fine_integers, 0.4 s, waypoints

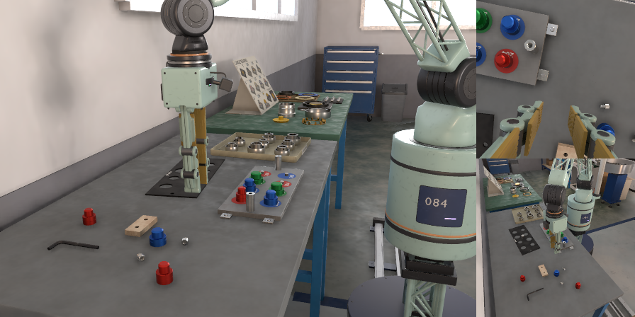R 603 -559 907, -2 1 -100, 100 9 -2, 43. Base. Camera 1432 -188 1218, -91 -30 -29, -31 95 -1
60308,-55867,90711,-21066,-23036,91,4298,0,0,0

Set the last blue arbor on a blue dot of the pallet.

71181,-59320,87753,-21204,-23177,-17,4297,7,0,1
